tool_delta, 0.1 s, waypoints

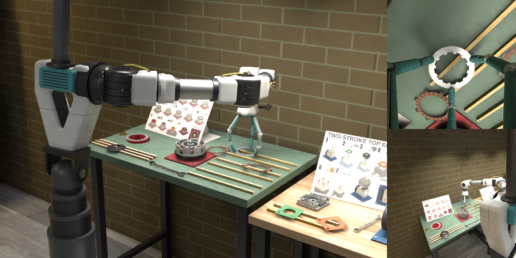R 208 802 2094, 0 100 0, -41 0 -91, 82, tips 0 -46 199, 42 25 199, -42 24 199. Camera 827, 0 32 95, 100 1 0

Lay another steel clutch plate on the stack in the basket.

R500500480501499499485t500512499i484490498m516491498
